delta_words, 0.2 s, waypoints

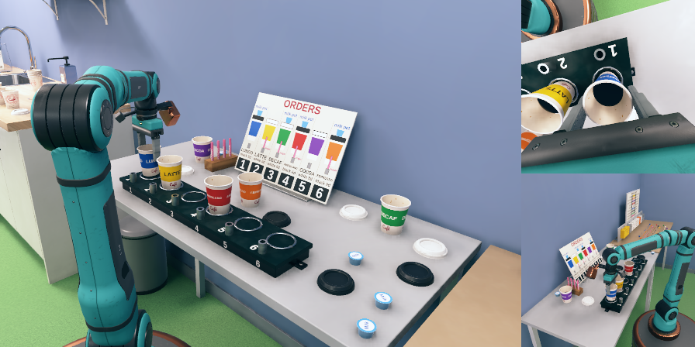R -355 452 1276, 0 100 0, -72 0 70, 70. Base. Camera 572, 1 37 93, 100 -2 0

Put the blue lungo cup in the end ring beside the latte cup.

R down 10 close 4 B500500500
